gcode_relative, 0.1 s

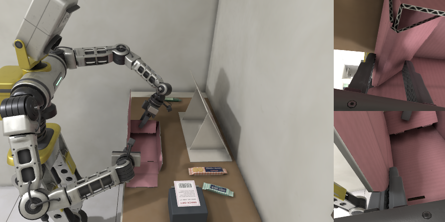R 380 -107 70, 0 94 -34, 100 -1 -3, 3. L 440 95 71, -51 -12 -85, 0 -99 14, 40. Base. Camera 432 -978 808, 10 85 -52, 99 -9 6

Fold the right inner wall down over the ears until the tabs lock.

T1 G91 G1 X0.0 Y0.0 Z0.0 A0.0 B0.0 C0.0 S0.0
T2 G91 G1 X-2.7 Y-0.6 Z-2.5 A2.0 B1.9 C-0.1 S39.8
